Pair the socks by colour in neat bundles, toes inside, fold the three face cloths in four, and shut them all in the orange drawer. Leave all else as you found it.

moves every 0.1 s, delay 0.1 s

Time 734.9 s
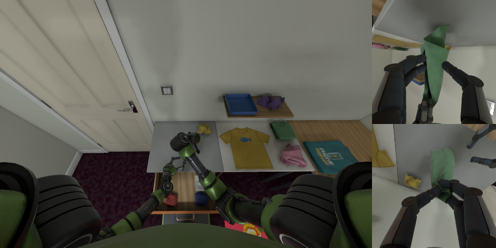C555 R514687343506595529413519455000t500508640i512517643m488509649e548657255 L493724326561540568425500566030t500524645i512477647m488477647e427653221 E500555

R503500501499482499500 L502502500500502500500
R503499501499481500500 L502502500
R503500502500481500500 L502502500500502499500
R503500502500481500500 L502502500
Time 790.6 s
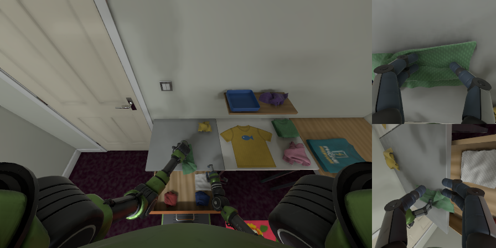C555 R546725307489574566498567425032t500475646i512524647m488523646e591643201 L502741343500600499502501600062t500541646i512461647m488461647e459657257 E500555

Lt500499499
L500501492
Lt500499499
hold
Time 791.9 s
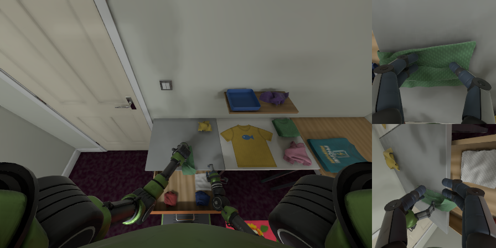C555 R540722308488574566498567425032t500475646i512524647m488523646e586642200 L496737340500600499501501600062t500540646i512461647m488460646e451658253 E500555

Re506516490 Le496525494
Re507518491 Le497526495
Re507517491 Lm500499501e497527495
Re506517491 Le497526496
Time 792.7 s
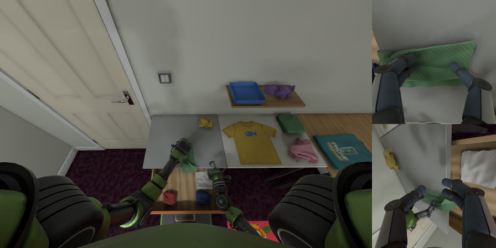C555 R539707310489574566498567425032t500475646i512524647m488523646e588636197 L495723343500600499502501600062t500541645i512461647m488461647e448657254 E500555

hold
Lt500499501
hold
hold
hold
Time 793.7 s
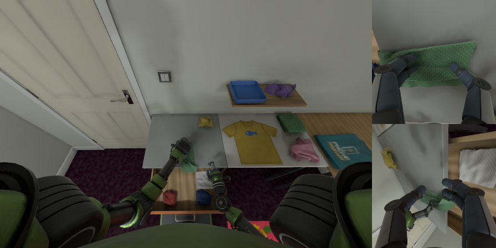C555 R537708305489574567498567426032t500475646i512524647m488523646e597636203 L495720341500600499503501600062t500540646i512461647m488461646e448656252 E500555

R483528483503498499500 Lt500500499
R481530485503498499500
R479530487 L499501499m500500501
R477528489503499500500
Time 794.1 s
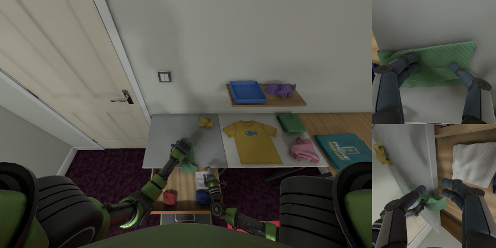C555 R531717300488571569500570428032t500475646i512524647m488523646e604640227 L495720341500600499503501600062t500540645i512461647m488461646e448656251 E500555

R478526491
R481522493502500500500 Lt500500501
R485518495
R490511497
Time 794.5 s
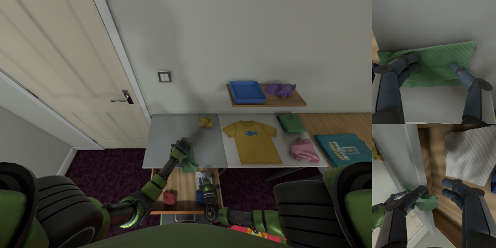C555 R526724297487569571500571430032t500475646i512524647m488523646e600644237 L495720340500600499503501600062t500540645i512461647m488461647e448656251 E500555

hold
hold
hold
hold
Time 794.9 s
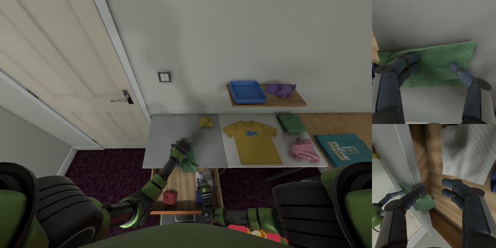C555 R523727297487569571500572430032t500475646i512524647m488523646e597646239 L495720340500600499503501600062t500540646i512461647m488461647e448656251 E500555

L499501497
L499501495
L499501492
L499501488
L499501484t500500499
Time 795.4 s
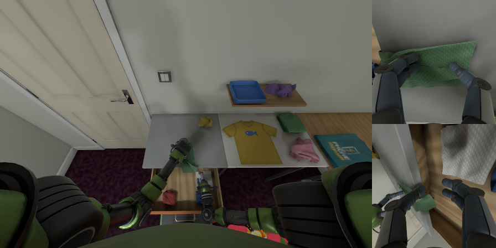C555 R523727297487569571500571430032t500475646i512524647m488523646e597646239 L495720339500600499503501600062t500540646i512461647m488462647e448656251 E500555

L499501482
L499501481m500498500
L500501482
L500501485m500497500
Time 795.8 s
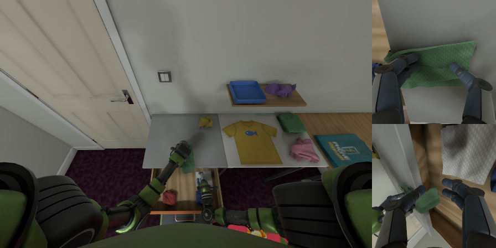C555 R523727297487569571500571430032t500475646i512524647m488523646e597646239 L495720334500600499502501600061t500540645i512461647m488462646e446657247 E500555

L499501490t500500501
L499501494m500496501
hold
L500501497t500499500
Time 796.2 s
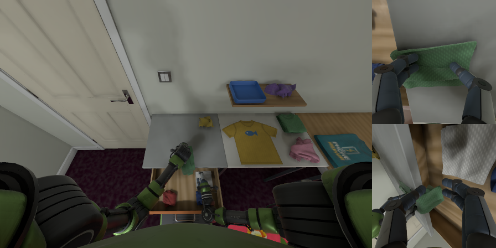C555 R523727297487569571500571430032t500475646i512524647m488523646e597646239 L495720331500600499503501600063t500541646i512461647m488461647e444657245 E500555

hold
hold
Lt500499500
hold
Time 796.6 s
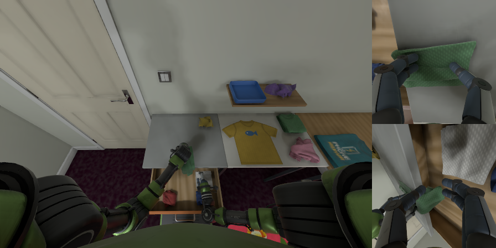C555 R523727297487569571500571430032t500475646i512524647m488523646e597646239 L495720331500600499503501600062t500540645i512461647m488461647e444657245 E500555

hold
hold
hold
hold
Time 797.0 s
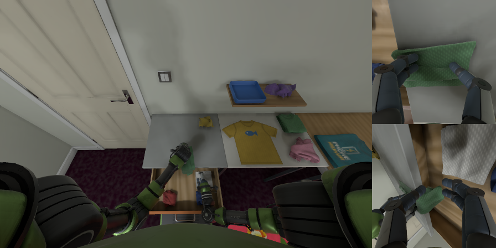C555 R523727297487569571500571430032t500475646i512524647m488523646e597646239 L495720331500600499503501600062t500540646i512461647m488461647e444657245 E500555

hold
hold
L499501500
L499501502500501500500
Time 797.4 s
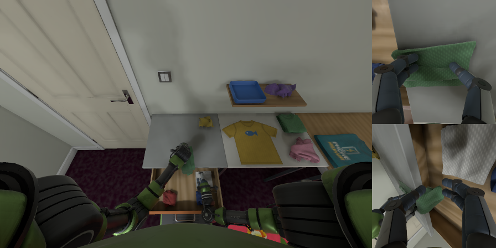C555 R523727297487569571500571430032t500475646i512524647m488523646e597646239 L495720331500600499503501600062t500540646i512461647m488461647e444657245 E500555

L499501505m500498500
L499501507
L499501510501502500500
L499501512m500502500
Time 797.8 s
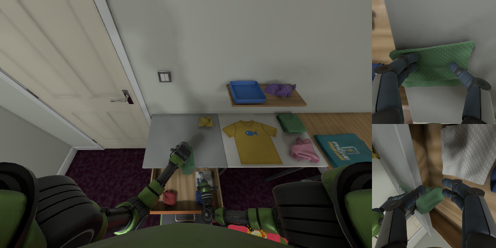C555 R523727297487569571500572430032t500475646i512524647m488523646e597646239 L495720333500600498503502600063t500539645i512461647m488458647e445657246 E500555

L499501513501502500500t500501500
L498501513500502500500m500504500
L498501513m500505500
L498501513501502500500
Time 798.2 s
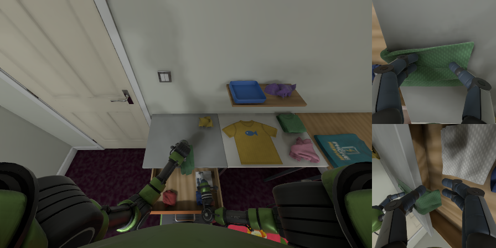C555 R523727297487569571500572430032t500475646i512524647m488523646e597646239 L495720337500600498506502600063t500539645i512461647m488458646e447657249 E500555

L499501514501502500500t500501500m500505500
L499501513501502500500m500505500
L499501513
L499501512501502500500t500501500
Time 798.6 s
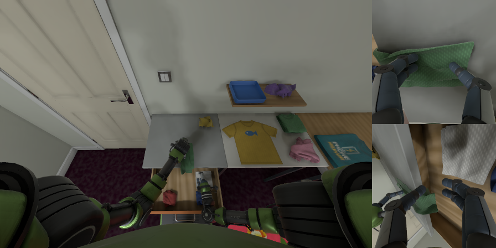C555 R523727297487569571500572430032t500475646i512524647m488523646e597646239 L495720342500600499508501600062t500540645i512461647m488460646e448656252 E500555

L498501511m500504501
L498501509t500501500
L499501507
L499501505501501501500
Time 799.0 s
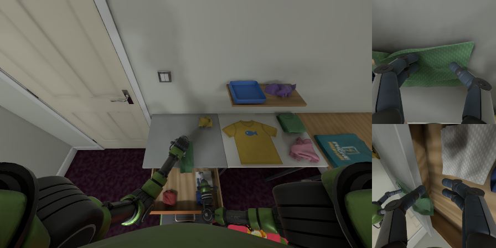C555 R523727297487569571500572430032t500475646i512524647m488523646e597646239 L495720345500600499509501600062t500540645i512461647m488460647e449656254 E500555

Lm500505500
hold
hold
hold
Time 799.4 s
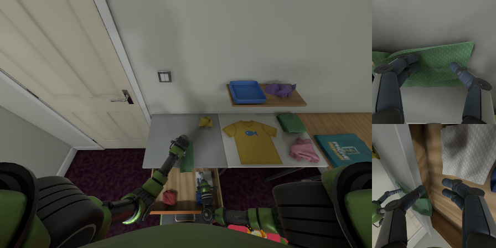C555 R523727297487569571500571430032t500475646i512524647m488523646e597646239 L495720345499600499510501599062t500540645i512461647m488461647e450656255 E500555

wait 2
Lm500503500
R498500499t500503499i500499500m500499500
R494500500501500499500t500507498i500495499m500495499 L499501499
R490500500501501499500t500503500i500498500m500498500
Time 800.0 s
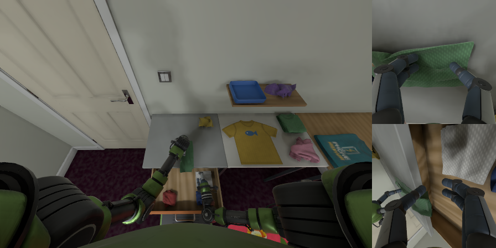C555 R523727297487569571501572430028t500477645i512523646m488522646e596647239 L495720345499600499510501599062t500540645i512461647m488462647e450656255 E500555

R485500500502502498500t500507498i500494499m500494499
R482500500502502498500t500497501i500501501m500501501 Lm500502500
R479499500502502498500
R478499500502502498500
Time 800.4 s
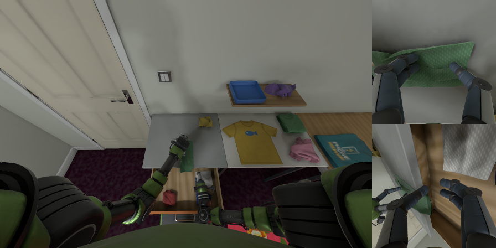C555 R518727297490568573501573432023t500480644i512520646m488520646e592648240 L495720345499600499510501599062t500540645i512461647m488462646e449656255 E500555

R477499501503503498500i500501500
R476499502503503498500m500501500 Lm500501500
R476498503504503497500
R476498504504503497500
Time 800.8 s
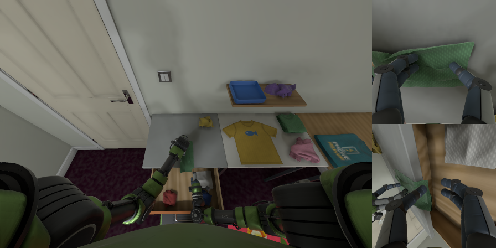C555 R511727298493566575500575434028t500477645i512522647m488522647e585651242 L495720345499600499510501599062t500540645i512461647m488462646e450656254 E500555

R477498505504503497500
R479497506504503498500 Lm500501501
R481497508504503498500
R485497511504502498500 Lm500500501
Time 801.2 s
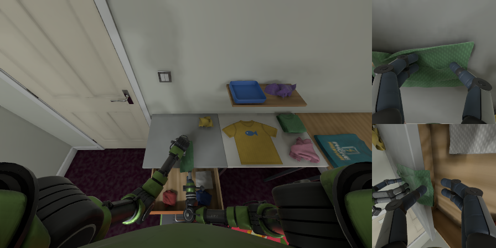C555 R504726300498563578500578437028t500477645i512522647m488522647e576654242 L495720345499600499510501599062t500540645i512461647m488462646e450656254 E500555

R488496514504501499500 L499501499500500500500
R493495516504500500500
R495494517503500500500
R498494516
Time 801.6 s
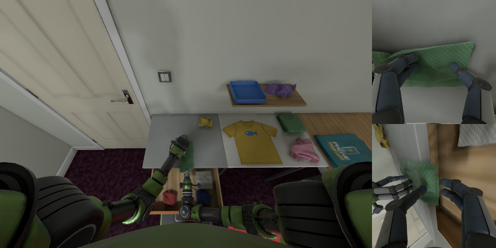C555 R501725305500559580500580441028t500477645i512522647m488522647e570655241 L495720345500600498510502600062t500540645i512461647m488462647e450656255 E500555

R498494513
R499495509
hold
Lm500499500
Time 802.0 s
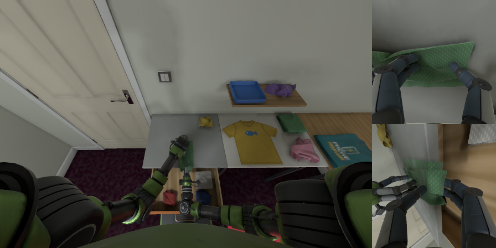C555 R500723309500559581500581441028t500477645i512522647m488522647e570655240 L495720345500600498510502600062t500540645i512461647m488462647e450656255 E500555

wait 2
R500499498t500505500i500495500m500494500 L500501499
R500498497
Rt500505500i500495500
R500499497t500505500i500495500m500494500
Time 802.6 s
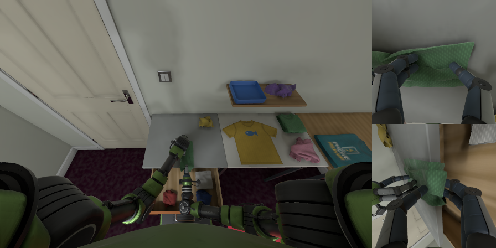C555 R500723309500559581501581441020t500481645i512518647m488518647e570655240 L495720345500600498510502600062t500540645i512461647m488461646e450656255 E500555

R500499497t500505500i500495500m500494500 Lm500499500
R500499497t500505500i500495500m500494500
R500499497t500505500i500495500m500493499
R500500497t500505500i500495500m500494500
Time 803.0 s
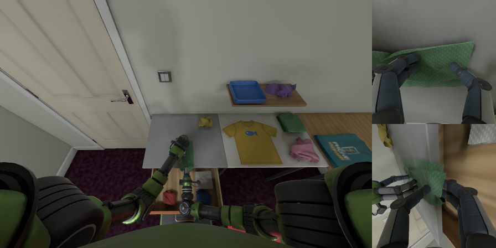C555 R500722308500559581500581441011t500485645i512514647m488513647e570655240 L495720345499600498510502599062t500540645i512461647m488461646e450656255 E500555

R500501496t500505500i500494500m500494500
R500502496t500505500i500494500m500495500 Lt500499500m500499501
Rt500505500i500494500m500494500
Rt500505500i500494500m500494500
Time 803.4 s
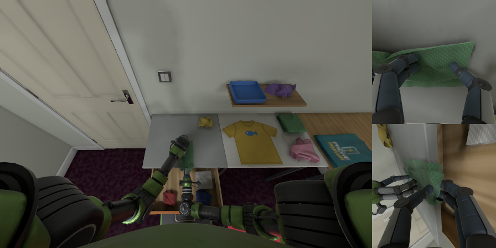C555 R501723307500559581500581441000t500491646i512507647m488506647e570655240 L495720345499600498510502599062t500540645i512461647m488461646e450656255 E500555

Rt500506499i500493499m500494499
Rt500505498i500496498m500495498
Rt500511496i500492497m500491496
Rt500515493i500490495m500488494
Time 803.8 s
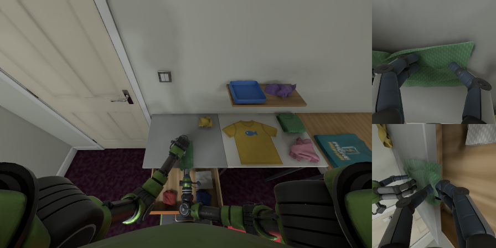C555 R501723307500558581500581442000t500491647i512504647m488505648e570655240 L495720345499600498510502599061t500540645i512461647m488461647e450656255 E500555

Ri500489495m500488494
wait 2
R501499500
R503498500 Lm500498500
R506496499
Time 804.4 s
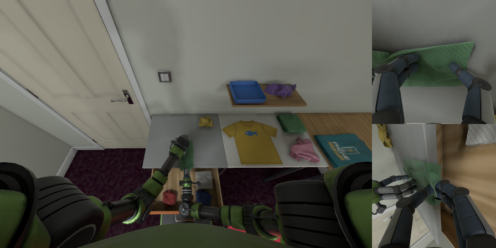C555 R501723307500558581500581442000t500492647i512504647m488504648e571655240 L495720345500600498510502599062t500540645i512461647m488461647e450656255 E500555

R508495499
R510495499
R510495500
R511495499 Lt500501500m500500501
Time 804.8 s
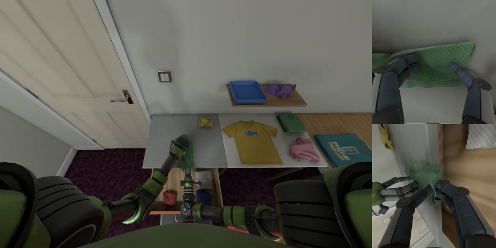C555 R503721307500559581500581441000t500492646i512504647m488504648e574655239 L495720345499600498510502599062t500540645i512461647m488460646e450656255 E500555

R512496499
R512497499
R513499499 L499501499
R512500499 Lm500502500
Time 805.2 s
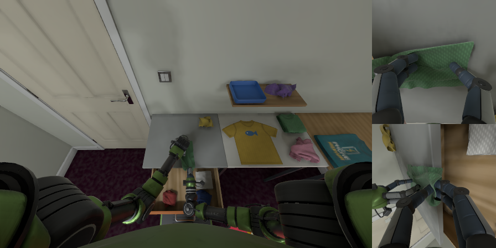C555 R506720307500559581501581441000t500492646i512504647m488504648e577654238 L495720345500600498510502599063t500540645i512461647m488459647e450656255 E500555

R511501499 Lm500503500
R509501499 Lt500499500i500501500m500501500
R508501499 Lt500495500i500504500m500504500
Lt500491499i500507499m500507499
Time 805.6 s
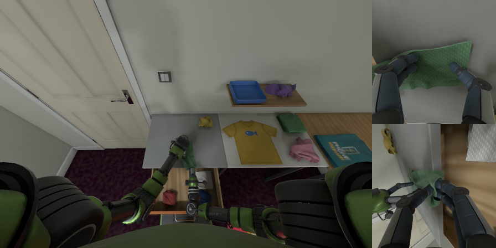C555 R510721308500559581500581441000t500492646i512504647m488504648e579653237 L495720345500600498510502600064t500540645i512461647m488457647e450656255 E500555

R503500498 Lt500490498i500509499m500510499
Lt500493499i500507499
Li500506500m500506500
Lm500504500
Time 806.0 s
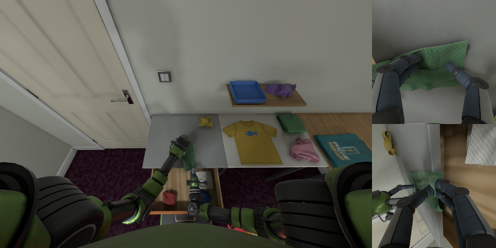C555 R512721307500559581500581441000t500493646i512504647m488503647e580653237 L495720345499600498510502600048t500531644i512467646m488463646e450656255 E500555

Lt500499501
Lt500500501
hold
hold
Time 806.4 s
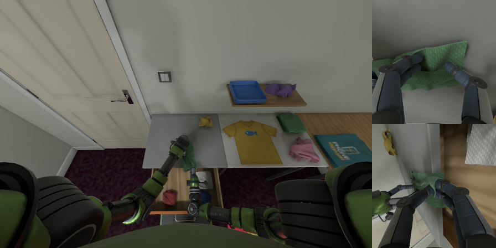C555 R511721307500559581500581441000t500493646i512504647m488503647e580653237 L495720345499600499510501599044t500530645i512470646m488467646e450656255 E500555

hold
L500496498501499500500t500498500i500503500m500503500
L500492496503498499500t500488497i500511498m500511499
L500487493505497499500t500477492i500519495m500519496
R500500499 L500484489506496499500t500470487i500525492m500525493
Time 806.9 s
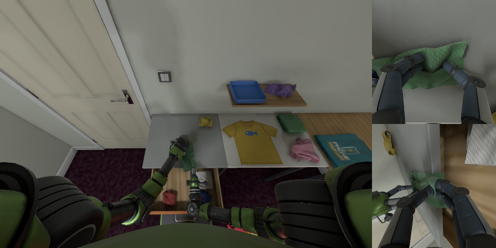C555 R511721307500559581500581441000t500493646i512504647m488503647e580653237 L495718344500600501508499600026t500520643i512478645m488475645e449656252 E500555

L500483485507495498500t500477490i500521494m500521494
L500486480508494497500t500490498i500511498m500511498
L500489476508494497500t500501504i500503501m500502501
L500492473508495497500t500505506i500501502m500498503
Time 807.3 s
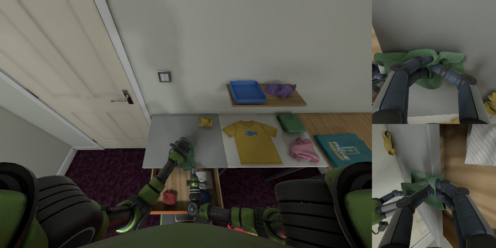C555 R512721307500559581500581441000t500493646i512504647m488503647e580653237 L495714340502600508503491600000t500503637i512491642m488490642e446657247 E500555

L501495471508495496500t500506505i500500502m500497502
L502497471507495496500t500506504i500499502m500496502
L503501471507496497500i500498502m500497502
L504505473507496498500t500503502i500498501
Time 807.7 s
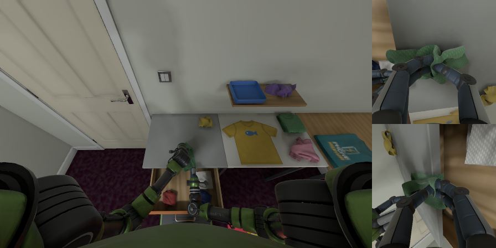C555 R512721307500559581500581441000t500493646i512504647m488503647e580653237 L495712331505598517497483598003t500509643i512491645m488487644e439657239 E500555

L503509476506497499500t500503502i500498501m500498502
L503511480505498500500t500513502i500488501m500492501
L502511485503499500500t500514502i500487501m500491501
L501508491
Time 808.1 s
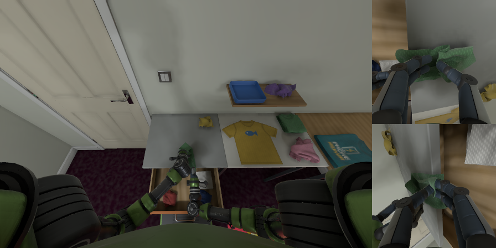C555 R512721307500559581500581441000t500493646i512504647m488503647e580653237 L496716324505597524493476597021t500520645i512482646m488481646e433656234 E500555

hold
Lt500502500m500498500
hold
Lt500501500i500498500m500499500
L500499502t500506500i500493500m500494500
L500497505m500494500
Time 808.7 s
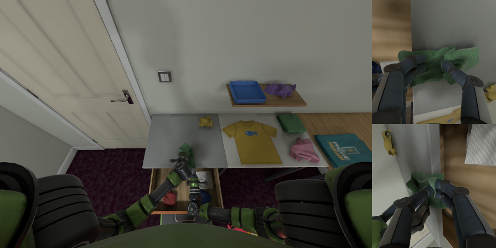C555 R512721307500559581500581441000t500493646i512504647m488503647e580653237 L496717323505597525493476597031t500525646i512476646m488476647e432656234 E500555

L499495510
L499493514
L499491517
L499489518
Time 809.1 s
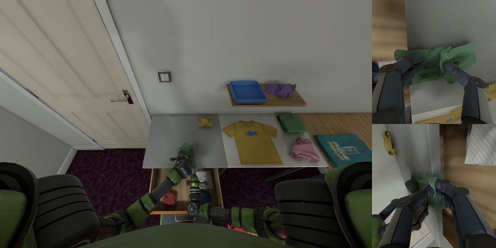C555 R512721307500559581500581441000t500493646i512504647m488503647e580653237 L496715326505597525493476597043t500531646i512470646m488471647e435656235 E500555

L499487518
L499485517
L499483516
L498481516i500501500
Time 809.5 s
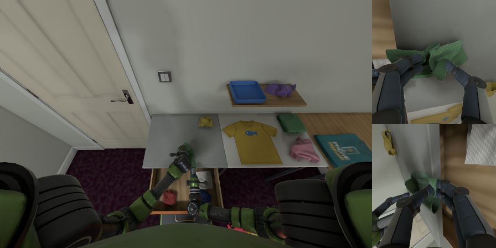C555 R512721307500559581500581441000t500493646i512504647m488503647e580653237 L496711332505597524493476597044t500531646i512469647m488470647e438656237 E500555

L499480514
L498480513498500500500
L499480511495500500500
L499481510490499500500
